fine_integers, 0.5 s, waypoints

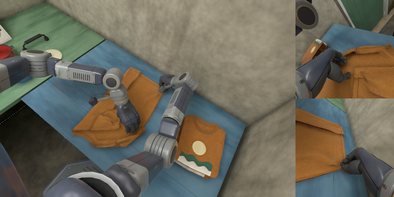R 657 -107 799, 1 1 -100, 54 84 1, 0, tips 15 46 124, 22 51 126, 3 53 126, -13 47 121, -28 49 110. L 371 -67 819, 1 3 -100, 39 92 4, 32, tips 15 -23 124, 21 -71 125, 4 -70 125, -12 -71 121, -27 -73 110. Base. Camera 133 -249 1531, 50 21 -84, 53 -84 11
65681,-10703,79940,8872,30095,101,0,1491,4644,12366,2246,5071,12560,268,5276,12634,-1263,4706,12143,-2781,4895,10954,37081,-6687,81912,6213,30716,544,3234,1547,-2318,12412,2100,-7067,12538,431,-7039,12538,-1236,-7112,12122,-2737,-7298,10953,0,0,0

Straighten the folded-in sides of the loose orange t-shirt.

65689,-10712,79925,8871,30097,103,0,1934,7815,10504,1861,3187,11631,466,4072,12051,-1257,4720,12109,-2773,4891,10954,37404,-10262,83933,5440,30913,576,3285,1526,-2273,12476,2097,-7073,12536,428,-7032,12541,-1233,-7119,12119,-2761,-7247,10960,-14,2,0
